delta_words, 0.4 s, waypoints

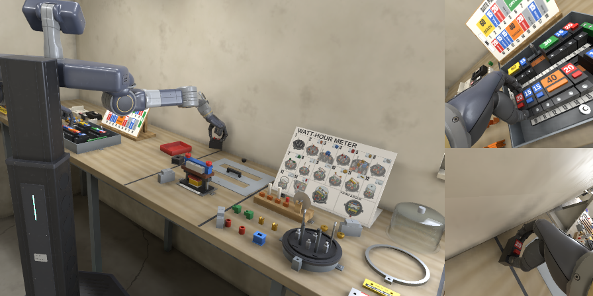R 20 576 1714, 0 100 0, 99 0 -12, 39, tips 15 17 124, 24 71 125, 6 71 125, -10 42 56, -22 42 51. L -818 591 1762, 0 100 -1, -60 -1 -80, 39, tips 14 -14 124, 24 -67 125, 6 -68 125, -10 -43 56, -22 -42 51. Base. Camera 658, 3 34 94, 100 -9 0

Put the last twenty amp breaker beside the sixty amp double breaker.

R up 1 tipaway 0 close 15t502520496i499488497m500491497r500499500l501499501 L left 1 up 4 near 2 tipaway 0 close 15t502476496i499510497m500509496r500500500l500500500 B500500500
